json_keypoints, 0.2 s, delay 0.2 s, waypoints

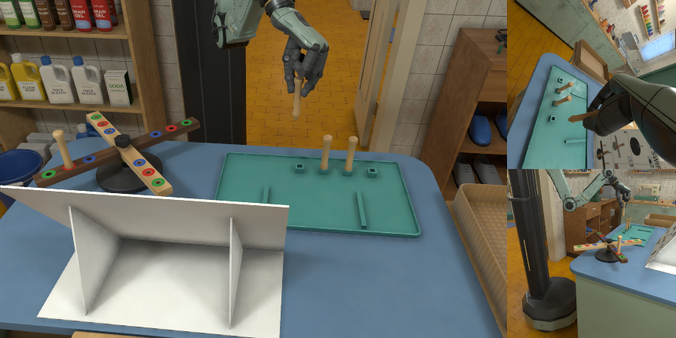R 613 71 1078, 22 -22 -95, 74 68 1, 2, tips 20 41 148, 21 71 150, 8 54 76, -13 51 67. Camera 1379 -249 1480, -76 21 -61, 27 96 0
{"arm": {"points": [586.9, 96.7, 1191.9, 604.9, 63.1, 1077.6, 621.2, 78.1, 1077.9], "thumb": [19.7, 41.2, 148.5], "index": [21.3, 70.8, 150.2], "middle": [8.0, 53.9, 75.7], "ring": [-13.4, 51.4, 67.1]}}

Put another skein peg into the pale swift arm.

{"arm": {"points": [562.8, 42.8, 1181.5, 578.5, 7.9, 1067.4, 594.1, 20.3, 1067.5], "thumb": [20.7, 51.6, 145.6], "index": [23.6, 59.7, 147.3], "middle": [7.9, 54.0, 76.2], "ring": [-13.4, 51.0, 67.4]}}
